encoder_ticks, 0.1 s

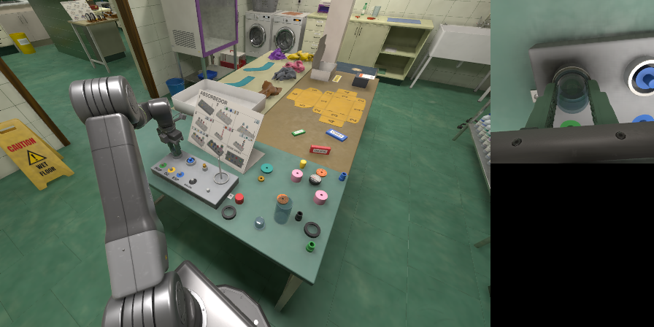R joints 33 60 53 0 66 51, 577 -416 76, 0 0 -100, -99 -11 0, 35. Torso joints 472. Base. Head -52 45. Camera -118 -66 696, 43 -56 -71, -79 -62 0
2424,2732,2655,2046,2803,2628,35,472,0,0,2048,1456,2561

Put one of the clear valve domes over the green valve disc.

2425,2733,2654,2046,2805,2621,50,472,0,0,2048,1456,2561
